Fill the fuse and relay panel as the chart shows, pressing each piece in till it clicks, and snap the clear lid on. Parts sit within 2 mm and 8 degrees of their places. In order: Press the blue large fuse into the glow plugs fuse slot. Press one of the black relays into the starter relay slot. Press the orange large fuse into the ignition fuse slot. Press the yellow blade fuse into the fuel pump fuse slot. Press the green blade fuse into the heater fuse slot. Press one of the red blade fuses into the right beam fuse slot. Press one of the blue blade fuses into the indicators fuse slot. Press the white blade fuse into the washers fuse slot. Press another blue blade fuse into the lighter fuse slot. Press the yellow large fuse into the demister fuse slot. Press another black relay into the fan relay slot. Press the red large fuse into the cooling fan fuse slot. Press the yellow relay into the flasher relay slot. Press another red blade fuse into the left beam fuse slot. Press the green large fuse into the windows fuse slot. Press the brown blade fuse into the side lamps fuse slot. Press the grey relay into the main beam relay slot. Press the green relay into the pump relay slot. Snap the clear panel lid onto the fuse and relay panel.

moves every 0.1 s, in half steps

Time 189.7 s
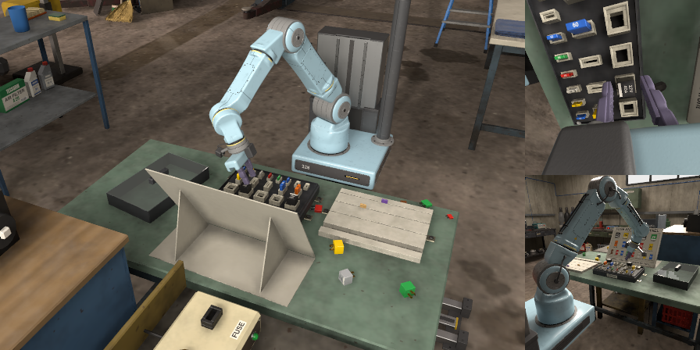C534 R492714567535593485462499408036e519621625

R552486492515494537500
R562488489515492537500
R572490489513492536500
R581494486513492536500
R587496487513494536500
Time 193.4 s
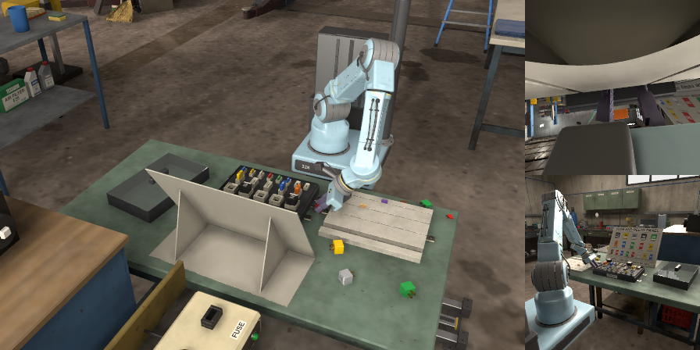C534 R542735558437576513480500402028e585631598

R500468500
R500454500
R504452499500502500500
R525466494500510502500
R548486487500518502500
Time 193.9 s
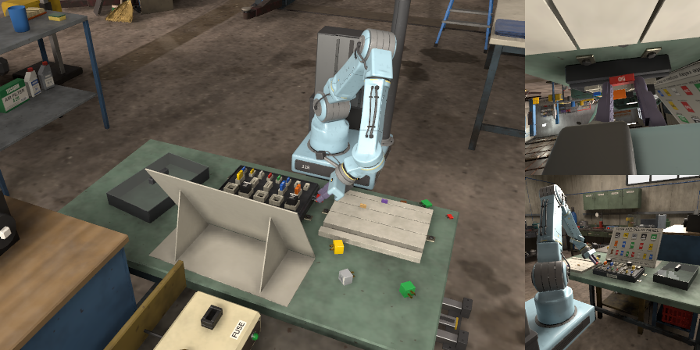C534 R544725557437576515477500403028e584626604

R572502480502520502500
R580508482502518500500
R569514484502518500500
R548518489500518500500
R523520493500510500500
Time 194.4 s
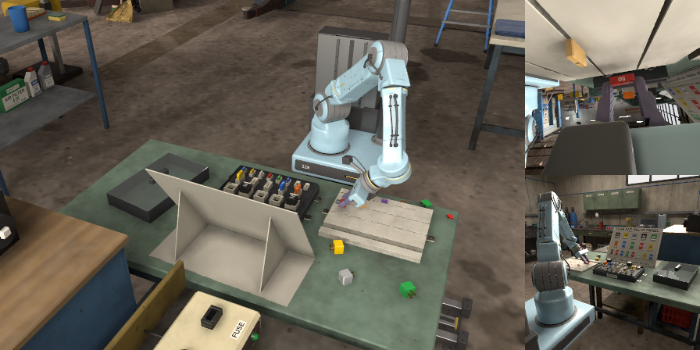C534 R562727553440576527460501408028e592633599

R506520499
R500516500
R500512500500500500510
R500506500500500500508
hold
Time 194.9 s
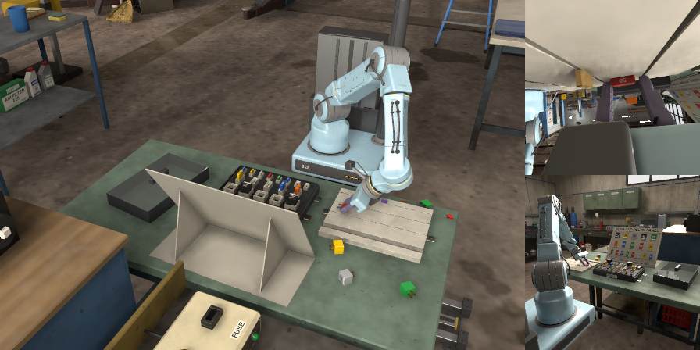C534 R563731553441576528459501409036e593635596

hold
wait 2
R500496500
R502490502500500502500
R506486501503500509500
R512484498508500517500
